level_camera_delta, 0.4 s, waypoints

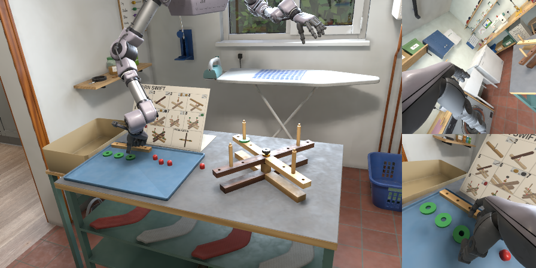R -363 643 1312, -34 94 2, 16 4 99, 32, tips 15 14 110, 24 79 112, 5 43 74, -11 40 66, -27 38 59. L 510 255 1614, 32 91 -27, -27 36 89, 96, tips 15 12 123, 26 -105 124, 5 -106 125, -16 -106 122, -40 -102 103. Base. Camera 691, -3 41 91, 100 7 0

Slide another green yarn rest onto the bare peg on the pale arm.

R491505500499497500499t500500500i500500500m500500500r500500500l500500500 L500500500 B500500500
